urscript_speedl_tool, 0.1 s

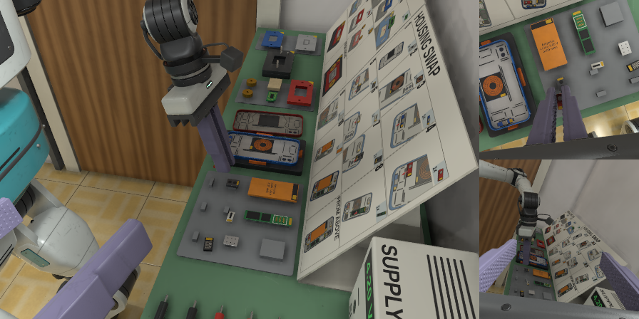R -128 230 179, 43 7 90, 87 -29 -40, 128. L -24 478 522, 28 95 -11, -38 0 -93, 9. Camera 533, 0 67 74, 100 0 0

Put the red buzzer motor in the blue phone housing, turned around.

speedl(in_tool([0.000, 0.000, 0.000, 0.00, 0.00, 0.00]), a=5) # right
rq_move(0) # right
speedl(in_tool([-0.003, -0.051, -0.002, 0.25, -0.04, -0.73]), a=5) # left
rq_move(242) # left
